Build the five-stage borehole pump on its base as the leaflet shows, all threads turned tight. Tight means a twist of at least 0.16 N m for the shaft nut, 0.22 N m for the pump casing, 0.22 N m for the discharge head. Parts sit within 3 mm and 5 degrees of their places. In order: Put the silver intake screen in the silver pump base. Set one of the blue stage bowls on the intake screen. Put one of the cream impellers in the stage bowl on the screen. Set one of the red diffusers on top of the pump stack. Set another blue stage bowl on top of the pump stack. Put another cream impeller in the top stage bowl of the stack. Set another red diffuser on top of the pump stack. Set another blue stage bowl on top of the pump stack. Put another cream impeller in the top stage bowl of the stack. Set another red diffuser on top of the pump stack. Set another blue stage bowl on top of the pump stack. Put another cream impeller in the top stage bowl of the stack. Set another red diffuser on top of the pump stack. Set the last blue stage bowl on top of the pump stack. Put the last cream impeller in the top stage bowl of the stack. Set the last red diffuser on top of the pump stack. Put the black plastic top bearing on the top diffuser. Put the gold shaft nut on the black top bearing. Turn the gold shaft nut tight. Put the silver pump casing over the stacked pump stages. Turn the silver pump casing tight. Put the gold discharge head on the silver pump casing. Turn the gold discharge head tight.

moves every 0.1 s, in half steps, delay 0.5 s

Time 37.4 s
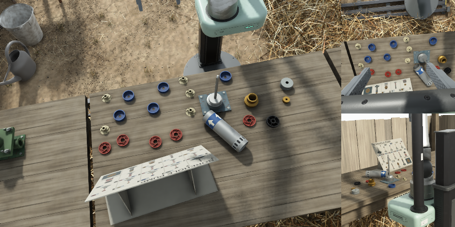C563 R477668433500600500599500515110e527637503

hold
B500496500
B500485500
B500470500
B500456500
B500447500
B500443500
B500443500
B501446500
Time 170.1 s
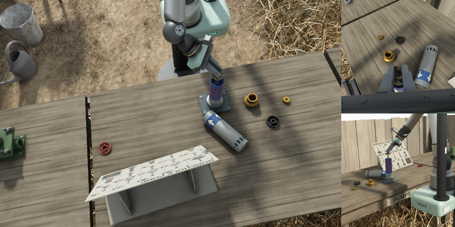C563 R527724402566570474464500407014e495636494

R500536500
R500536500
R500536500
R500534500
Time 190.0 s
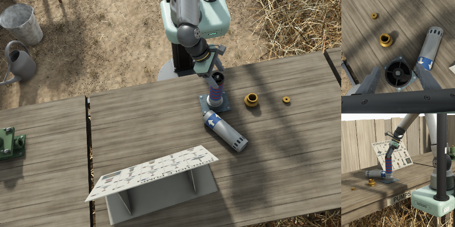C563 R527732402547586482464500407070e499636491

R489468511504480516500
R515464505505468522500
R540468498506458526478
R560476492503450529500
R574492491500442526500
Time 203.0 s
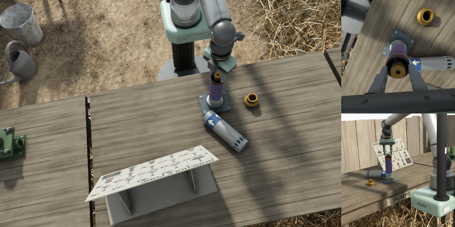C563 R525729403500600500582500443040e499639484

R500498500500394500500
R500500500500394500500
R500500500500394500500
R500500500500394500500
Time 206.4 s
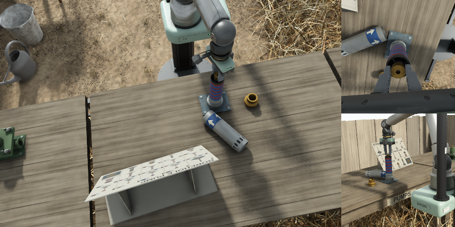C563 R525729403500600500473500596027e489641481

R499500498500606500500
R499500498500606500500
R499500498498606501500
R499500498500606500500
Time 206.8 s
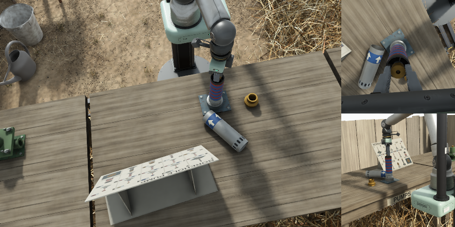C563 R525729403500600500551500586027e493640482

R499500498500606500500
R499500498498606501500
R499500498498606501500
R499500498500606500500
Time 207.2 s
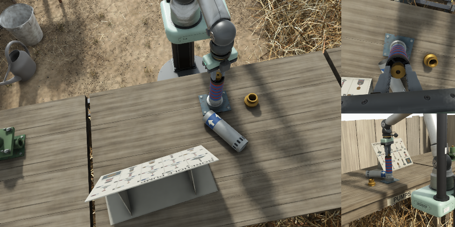C563 R525729403500600500597500523027e496640483

R497500499500606500500
R497500499500606500500
R497500499500606500500
R497500499500606500500e504500500
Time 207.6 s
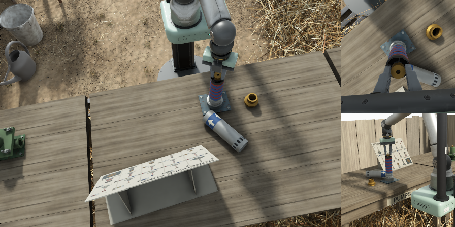C563 R525729403500600500584500446027e500639484

R497500499501606502500
R497500499501608502500
R497500499500590500500
R497500499500548500500
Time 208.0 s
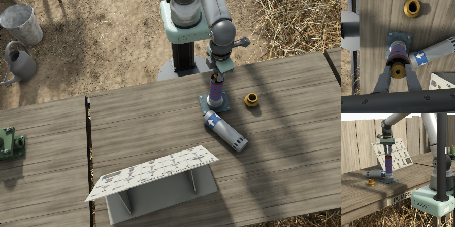C563 R525729403500600500519500402027e502639485

hold
hold
R498500501500500500513
hold
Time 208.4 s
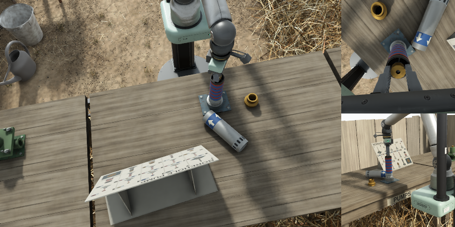C563 R525729403500600500443500418027e504639485

R500500500500496500500
R502500499501462502500
R500500500501420502500
R500500500500400500500
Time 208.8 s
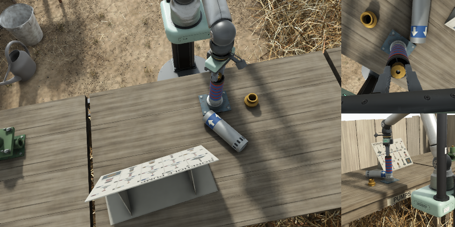C563 R525729403500600500433500426029e504639485

R500500500500396500500
R500500500500394500500
R500500500500394500500
R500500500500394500500
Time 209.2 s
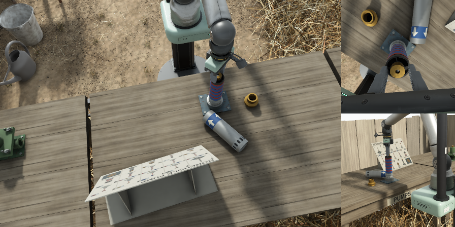C563 R525729403500600500449500414040e503639485

R500500500500392500500e482502494
R500500500500394500500
R500500500500394500500
R502502499500394500500
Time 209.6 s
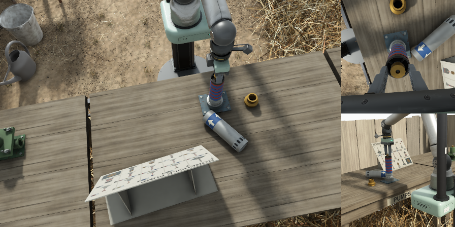C563 R525729403500600500526500403040e501639484

R500502500501394502500
R498500501501394502500
R500500500500394500500
R500500500502394499500
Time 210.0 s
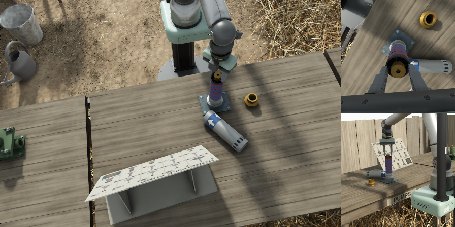C563 R525729403500600499587500452040e498639484

R500500500500394500500e479504491
R500500500500394500500
R498500501500394500500
R500500500500394500500
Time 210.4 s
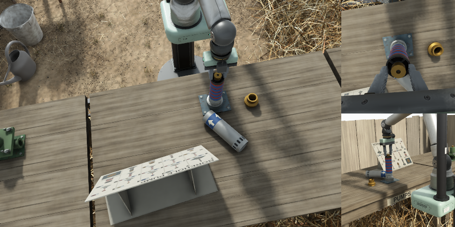C563 R525729403500600500595500530040e496640483

R500500500500394500500
R500500500500394500500
R500500500500394500500
R500500500500394500500e474508489
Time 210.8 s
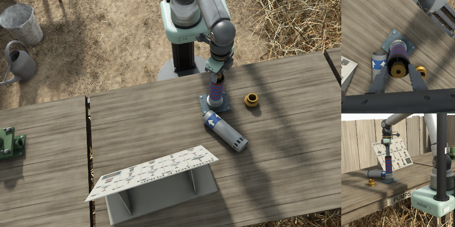C563 R525729403500600500545500590040e491640481

R500500500500394500500
R500500500500394500500
R500500500500398500500
R500500500500430500500
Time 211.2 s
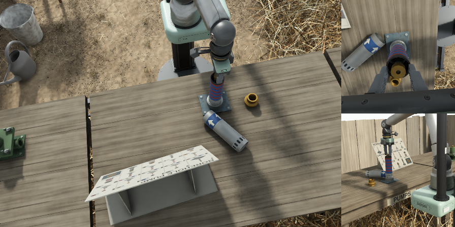C563 R525729403500600500466500594040e487641480

R500500500500472500500
hold
hold
R500500500500502500472
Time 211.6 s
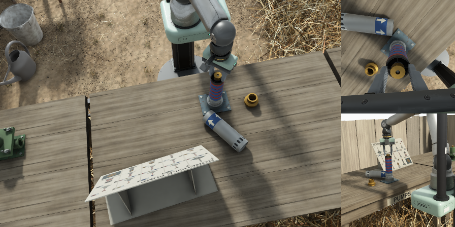C563 R525729403500600500409500541040e481644477

hold
hold
hold
R500500500500502500500
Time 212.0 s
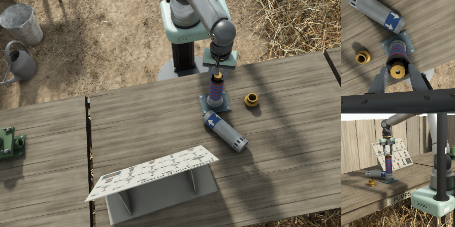C563 R525729403500600500402500520040e481644477

R500500500500536500500
R500500500500578500500
R500500500500600500500
R500500500500606500500
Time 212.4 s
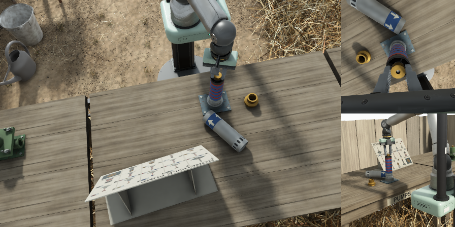C563 R525729403500600500402500521027e481644477

R500500500500606500500
R500500500500606500500e516494508
R500500500500606500500
R500500500500606500500
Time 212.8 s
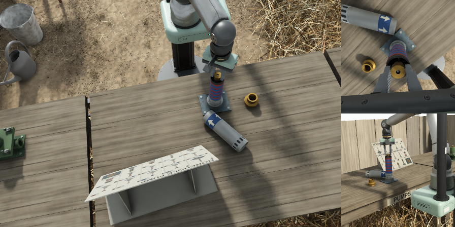C563 R525729403500600500423500564027e485642479

R499500498498606501500
R499500498500606500500
R499500498500606500500
R499500498498606501500
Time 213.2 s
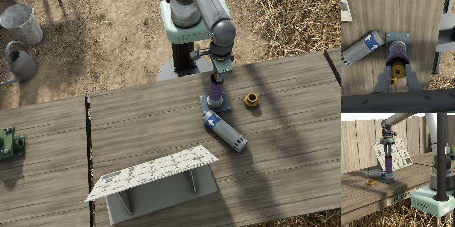C563 R525729403500600500493500600027e489641480

R499500498500606500500
R499500498500608500500
R499500498500606500500
R499500498500606500500
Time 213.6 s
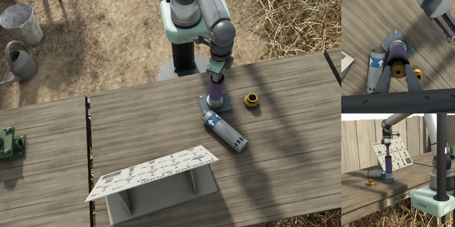C563 R525729403500600500567500574027e494640482

R499500498500606500500
R499500498500606500500
R499500498500606500500e504500500
R499500498500606500500
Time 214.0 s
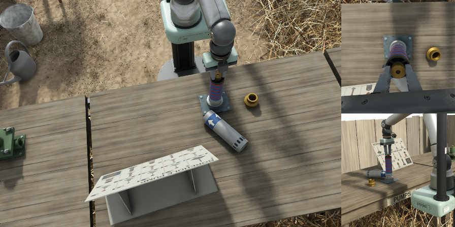C563 R525729403500600500600500503027e497639483

R497500499500606500500
R497500499500608500500
R497500499500606500500
R497500499501606502500
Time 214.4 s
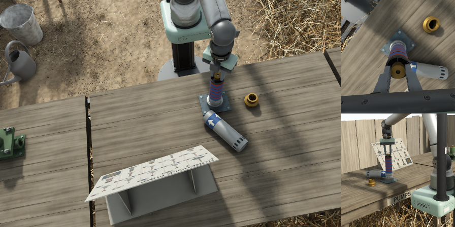C563 R525729403500600500571500430027e500639484

R497500499501606502500
R497500499500604500500
R497500499500572500500
hold
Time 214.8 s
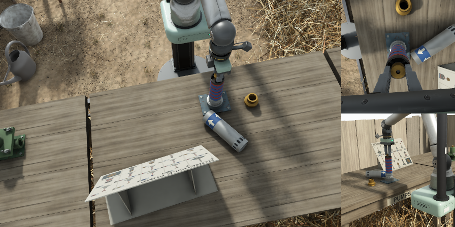C563 R525729403501600500499500400027e502639484

hold
R497500499500500500500
hold
R497500499500500500513
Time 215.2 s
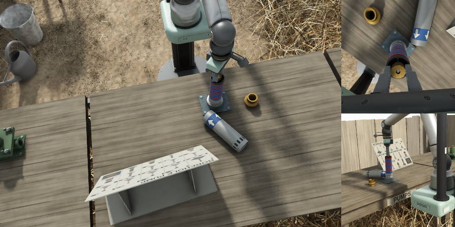C563 R525729403500600500435500424027e504639485

hold
hold
hold
R503500501500496500500
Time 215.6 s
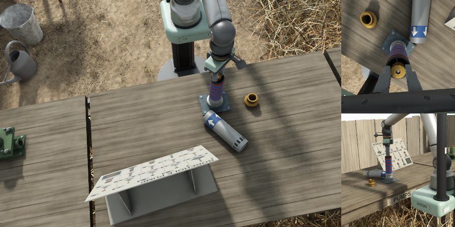C563 R525729403500600500433500426027e504639485

R501500502501462502500
R500500500501420502500
R500502500500400500500
R500500500500394500500
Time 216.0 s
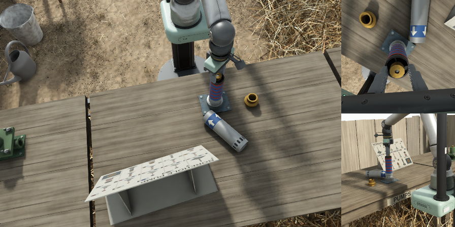C563 R525729403500600500433500426040e504639485

R500500500500394500500
R500500500500394500500
R500500500500394500500e481502495
R500500500500394500500
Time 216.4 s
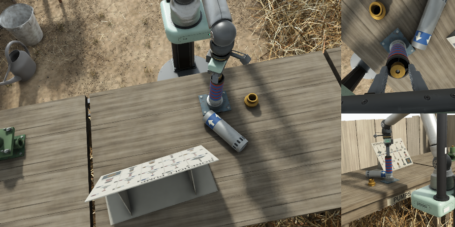C563 R525729403500600500476500403040e503639485

R499500498502394499500
R502500499502394499500
R500500500500394500500
R498500501500394500500
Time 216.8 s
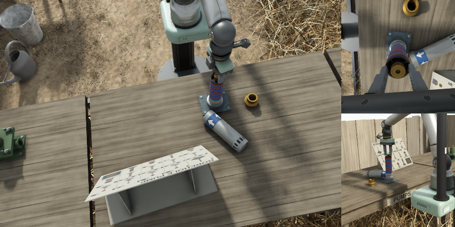C563 R525729403500600500553500415040e500639484

R500500500500394500500
R500502500500394500500
R501500502500394500500
R500500500500394500500
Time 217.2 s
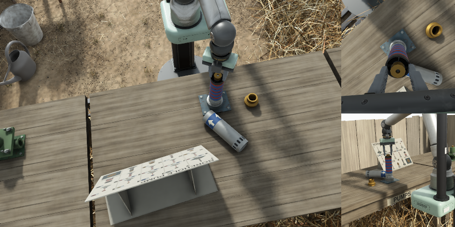C563 R525729402500600500598500480040e497639483

R500500500500394500500
R500500500500394500500e477504492
R500500500500394500500
R497500499500394500500
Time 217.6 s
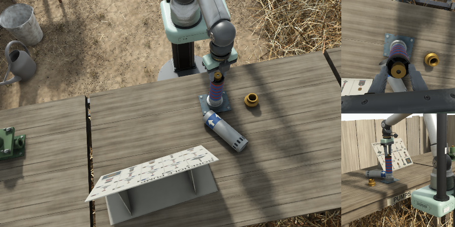C563 R525729403500600500582500557040e495640482

R500500500500392500500
R500500500500394500500
R500500500500394500500
R500500500500394500500
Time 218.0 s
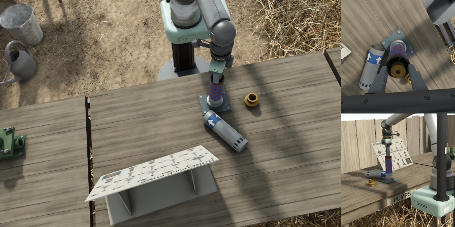C563 R525729403500600500516500599040e490641481

R500502500500394500500e469510487
R500500500500398500500
R500500500500430500500
hold
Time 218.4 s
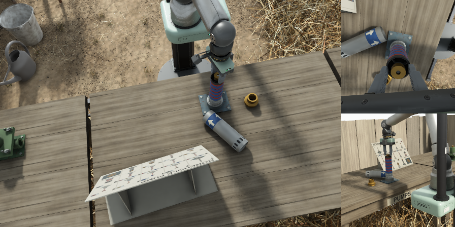C563 R525729403500600500440500580040e486642479

hold
R500500500500500500500
hold
R500500500500500500472
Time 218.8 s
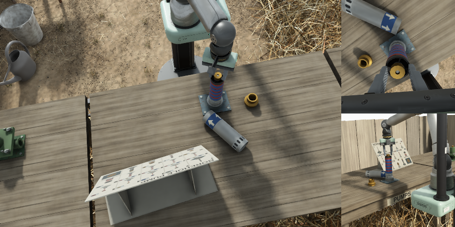C563 R525729403500600500403500523040e481644477

hold
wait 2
R500500500500504500500
R500500500500536500500
R500500500500578500500
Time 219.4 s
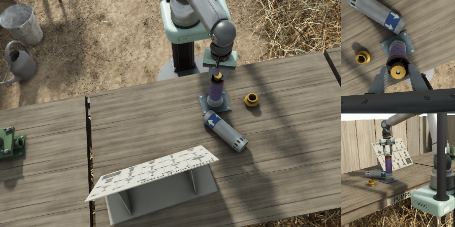C563 R525729403500600500402500520027e480644477

R500500500500600500500
R500500500500606500500
R500500500500606500500
R500500500498606501500
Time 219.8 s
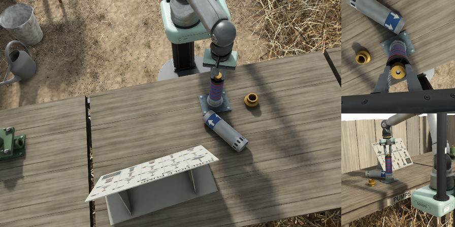C563 R525729403500600500403500525027e481644477

R500500500498606501500
R500500500500606500500
R500500500500606500500
R499500498500606500500
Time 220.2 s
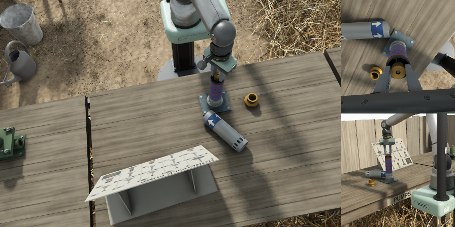C563 R525729403500600500446500584027e488641479

R499500498500606500500e510498504
R499500498498606501500
R499500498498606501500
R499500498498606501500
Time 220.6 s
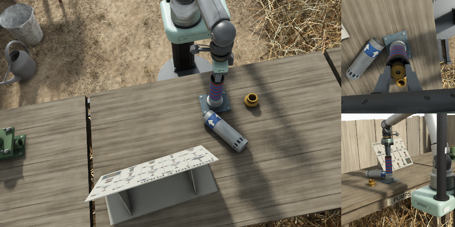C563 R525730403500600500523500597027e492640481

R499500498498606501500
R499500498500606500500
R499500498500606500500
R499500498498606501500
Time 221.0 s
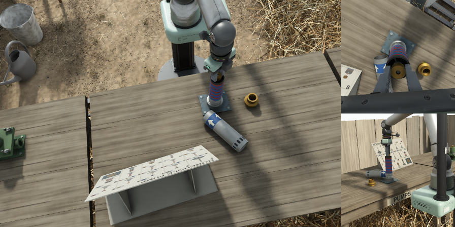C563 R525730403500600500586500551027e495640482

R499500498498606501500
R499500498500606500500
R497500499500606500500
R497500499500606500500
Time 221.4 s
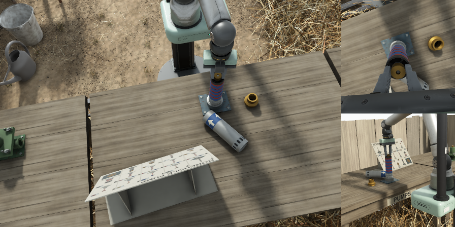C563 R525730403500600500596500473027e499639483

R497500499500608500500e504500500
R497500499501606502500
R497500499501606502500
R497500499500604500500
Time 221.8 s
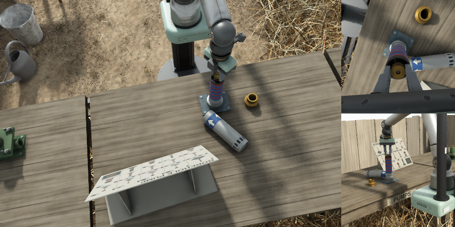C563 R525730403500600500547500412027e502639484

R497500499500570500500
R498500501500528500500
hold
hold
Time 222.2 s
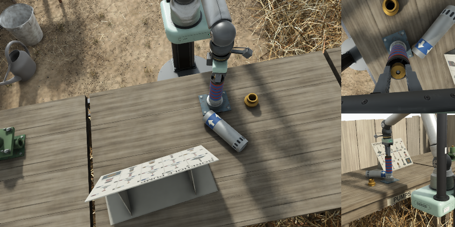C563 R525730403500600500469500405027e503639485

R498500501501498502513
hold
R500500500500496500500
R500500500500464500500
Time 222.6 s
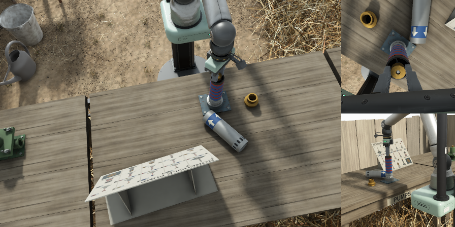C563 R525730403500600500433500426027e504639485

R500500500500420500500
R500500500500398500500
R500500500500394500500
R500500500500394500500
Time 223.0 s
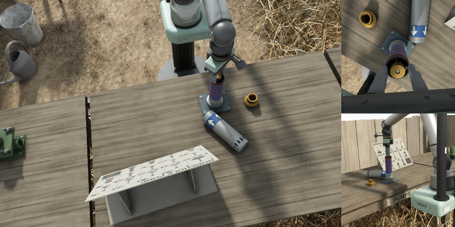C563 R525730403500600500433500426040e504639485

R500500500500394500500
R500500500500394500500
R500500500500394500500e482502494
R500502500501394502500
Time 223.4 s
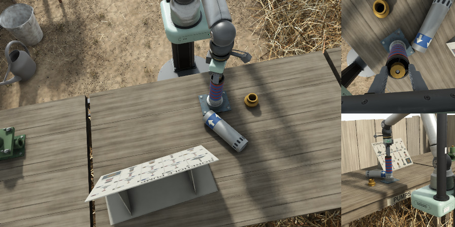C563 R525730403500600500486500401040e503639484

R500500500501394502500
R500500500500394500500
R500500500502394499500
R500500500500394500500
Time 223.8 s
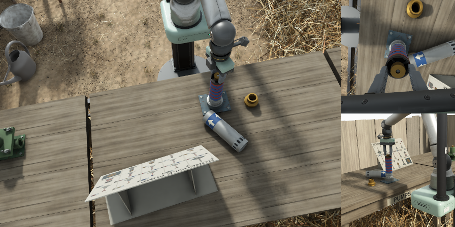C563 R525730403500600499562499421040e500639484

R500500500500394500500
R500500500500394500500
R502502499500394500500
R500500500500394500500e480504493
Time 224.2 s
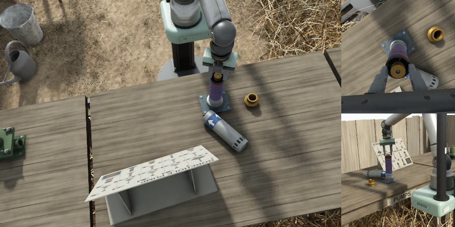C563 R525730403500600500599500490040e497639483

R498500501500394500500
R497500499500394500500
R503500501500394500500
R500500500500394500500
